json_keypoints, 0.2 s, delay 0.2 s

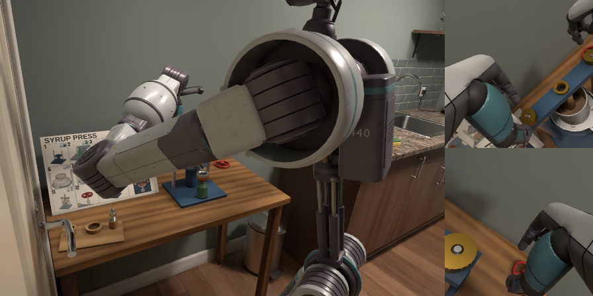R 621 -440 205, 1 -1 -100, 96 -29 1, 31, tips 21 22 153, 22 94 154, 8 54 93. L 652 -171 304, -1 1 -100, -81 59 1, 26, tips 21 -26 153, 22 -90 155, 8 -54 93. Base. Camera -184 685 705, 52 -77 -37, -80 -59 8
{"right": {"points": [620.3, -439.3, 324.6, 596.5, -432.8, 204.4, 645.7, -447.6, 204.9], "thumb": [20.6, 22.2, 152.6], "index": [21.8, 93.5, 154.4], "middle": [8.4, 54.4, 92.7]}, "left": {"points": [653.2, -171.5, 424.0, 633.7, -157.2, 304.3, 670.9, -184.2, 303.8], "thumb": [21.4, -25.6, 153.0], "index": [22.2, -89.7, 154.9], "middle": [8.2, -54.3, 92.8]}, "base": [0.0, 0.0, 0.000]}

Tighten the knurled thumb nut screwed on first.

{"right": {"points": [620.2, -439.2, 324.8, 596.4, -432.7, 204.6, 645.7, -447.5, 205.1], "thumb": [20.8, 22.5, 152.5], "index": [21.7, 93.2, 154.4], "middle": [8.4, 54.5, 92.9]}, "left": {"points": [651.2, -173.1, 405.0, 632.6, -159.8, 285.0, 669.9, -187.0, 285.0], "thumb": [21.5, -25.4, 153.0], "index": [22.0, -90.0, 154.9], "middle": [8.3, -54.7, 92.8]}, "base": [0.1, -0.2, 0.000]}
